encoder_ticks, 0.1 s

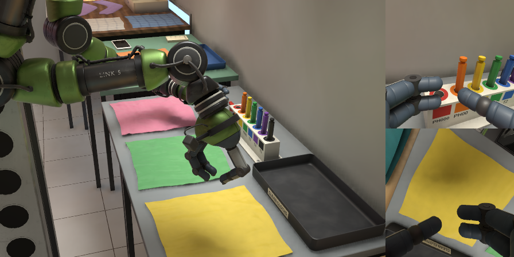R joints 10 -33 130 -29 -68 -132, 292 -307 147, 1 0 -100, -59 81 0, 17, tips 0 -18 129, 12 17 131, -12 17 131. L joints 22 -11 73 89 -81 -22, 494 168 103, 92 -35 -14, -36 -93 2, 17, tips 0 17 129, 12 -16 131, -12 -16 131. Torso joints 760. Base. Camera 48 -990 634, 25 85 -46, 96 -28 0
2161,1672,3526,1721,1273,547,17,0,-18,129,12,17,131,-12,17,131,2296,1924,2875,3057,1123,1802,17,0,17,129,12,-16,131,-12,-16,131,760,0,0,2048

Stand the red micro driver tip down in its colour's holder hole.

2160,1672,3526,1721,1273,547,17,0,-18,129,12,17,131,-12,17,131,2303,1874,3010,2984,1178,2000,17,0,17,129,12,-17,131,-12,-16,131,760,0,0,2048
